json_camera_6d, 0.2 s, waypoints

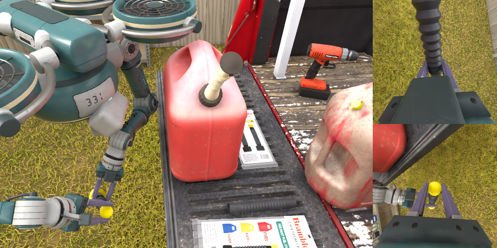R -223 244 777, 44 26 86, -24 96 -17, 33. L -289 265 929, -34 93 13, -89 -27 -36, 31. Camera 1516, 0 -75 -66
{"right": {"position": [-0.223, 0.244, 0.777], "rotation": [0.864, 0.131, -0.486, -0.240, 0.956, -0.169], "gripper": 0.033}, "left": {"position": [-0.289, 0.265, 0.929], "rotation": [0.303, 0.235, -0.924, -0.892, -0.271, -0.362], "gripper": 0.031}}

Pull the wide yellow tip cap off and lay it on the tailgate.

{"right": {"position": [-0.215, 0.243, 0.760], "rotation": [0.863, 0.131, -0.488, -0.241, 0.955, -0.170], "gripper": 0.000}, "left": {"position": [-0.289, 0.265, 0.930], "rotation": [0.305, 0.233, -0.923, -0.891, -0.272, -0.363], "gripper": 0.001}}
